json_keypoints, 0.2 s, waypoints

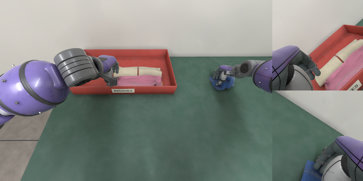R 600 -473 17, 0 0 -100, 99 -12 0, 33, tips 15 23 124, 21 71 125, 4 71 125, -12 72 121. L 469 94 187, 17 -3 -98, -96 20 -17, 50, tips 15 -14 124, 21 -79 125, 4 -79 125, -13 -79 122. Base. Head 0 54. Camera 140 0 550, 59 0 -81, 0 -100 0
{"right": {"points": [599.8, -473.5, 137.1, 573.4, -469.9, 17.1, 626.2, -476.3, 17.1], "thumb": [15.2, 22.6, 124.4], "index": [20.8, 71.2, 125.3], "middle": [4.2, 70.6, 125.1], "ring": [-12.5, 71.7, 121.3]}, "left": {"points": [448.8, 97.8, 305.7, 435.3, 101.1, 181.4, 503.0, 87.0, 193.5], "thumb": [14.8, -14.2, 124.4], "index": [20.7, -79.3, 125.2], "middle": [4.0, -79.4, 125.4], "ring": [-12.7, -79.4, 121.7]}, "base": [0.0, 0.0, 0.000], "head": [0.001, 0.944]}

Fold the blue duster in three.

{"right": {"points": [600.1, -473.6, 137.1, 572.9, -469.8, 17.2, 626.6, -476.4, 17.0], "thumb": [15.3, 22.0, 124.5], "index": [20.7, 70.7, 125.2], "middle": [4.2, 71.2, 125.5], "ring": [-12.8, 71.3, 121.7]}, "left": {"points": [449.3, 97.8, 305.5, 435.7, 101.2, 181.2, 503.5, 87.0, 193.3], "thumb": [14.9, -14.1, 124.4], "index": [20.7, -79.5, 125.2], "middle": [4.0, -79.5, 125.4], "ring": [-12.7, -79.3, 121.7]}, "head": [-0.001, 0.944]}
